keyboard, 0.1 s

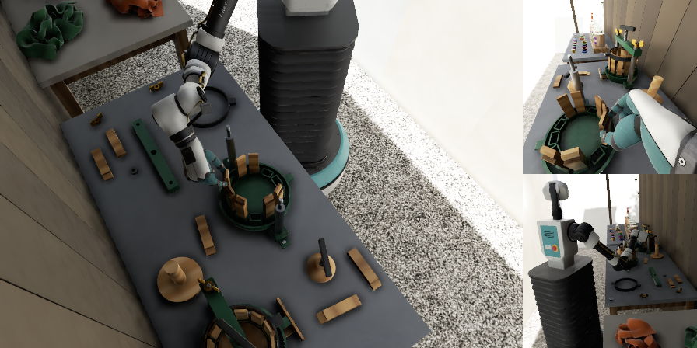R -112 950 517, 57 82 1, 3 -1 -100, 13, tips 15 27 124, 15 64 125, 7 44 63, -10 42 56, -22 41 51. Base. Camera 1104, -1 87 48, 100 1 0

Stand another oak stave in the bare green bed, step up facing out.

> f3 x13
